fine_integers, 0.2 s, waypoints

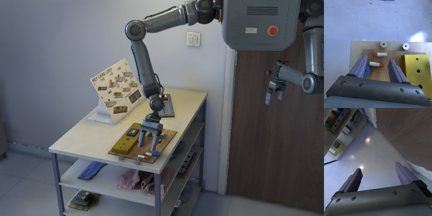R 235 -176 107, 9 7 -99, 63 -78 1, 94. L -240 503 58, -46 21 -86, 42 91 -1, 61. Base. Camera -1853 307 1040, 90 7 -43, 7 -100 -1
23514,-17588,10682,-29273,-10399,-1721,9400,-24013,50328,5811,-5709,-25595,-1443,6126,0,0,0

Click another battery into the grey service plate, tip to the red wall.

23511,-17541,10661,-29271,-10399,-1726,9400,-24013,50327,5311,-5697,-25593,-1449,6126,0,-6,0
